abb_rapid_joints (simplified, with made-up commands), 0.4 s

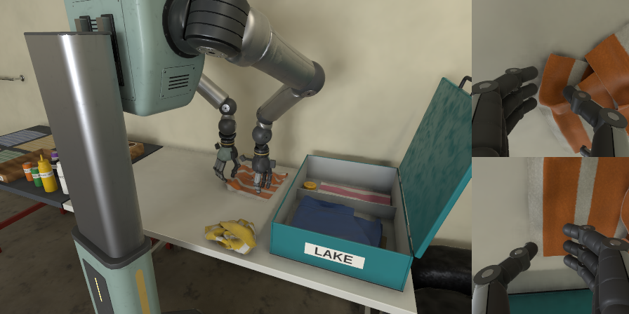R joints 69 13 -115 72 -55 -12 136, 497 -73 46, 2 1 -100, 97 24 2, 32, tips 0 -25 145, 23 24 147, 0 24 147, -23 24 146. L joints 74 13 -124 75 -50 -6 -46, 491 101 47, -1 1 -100, 94 -35 -2, 32, tips 0 25 145, 23 -24 147, 0 -24 146, -23 -24 146. Torso joints 922. Base. Camera -384 -642 648, 72 57 -41, 62 -79 -1
T_ROB_R: MoveAbsJ [68.6,12.7,-115.0,71.9,-54.6,-12.1,136.1], v10, fine, tool0;
T_ROB_R: g_MoveTo 31.7;
T_ROB_R: Set_thumb [0.0,-25.4,144.9];
T_ROB_R: Set_index [23.0,24.0,146.8];
T_ROB_R: Set_middle [0.0,24.0,146.7];
T_ROB_R: Set_ring [-23.0,24.1,146.4];
T_ROB_L: MoveAbsJ [73.7,13.1,-124.5,74.7,-50.1,-5.8,-46.0], v10, fine, tool0;
T_ROB_L: g_MoveTo 31.5;
T_ROB_L: Set_thumb [0.0,25.3,144.7];
T_ROB_L: Set_index [23.0,-24.0,146.6];
T_ROB_L: Set_middle [0.0,-23.9,146.5];
T_ROB_L: Set_ring [-23.0,-24.2,146.4];
Set_torso [922.4];
Set_base [0.0,0.0,0.0];

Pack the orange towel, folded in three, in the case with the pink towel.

T_ROB_R: MoveAbsJ [65.9,10.1,-117.6,65.9,-50.8,-10.6,134.0], v80, fine, tool0;
T_ROB_R: g_MoveTo 32.3;
T_ROB_R: Set_thumb [0.0,-25.7,145.2];
T_ROB_R: Set_index [23.0,24.5,146.5];
T_ROB_R: Set_middle [0.0,24.7,146.2];
T_ROB_R: Set_ring [-23.0,23.8,147.1];
T_ROB_L: MoveAbsJ [69.1,11.2,-123.6,67.3,-48.9,-5.3,-51.0], v80, fine, tool0;
T_ROB_L: g_MoveTo 31.8;
T_ROB_L: Set_thumb [0.0,25.4,144.7];
T_ROB_L: Set_index [23.0,-24.3,146.7];
T_ROB_L: Set_middle [0.0,-24.7,146.2];
T_ROB_L: Set_ring [-23.0,-24.0,146.7];
Set_base [-0.1,0.1,0.0];
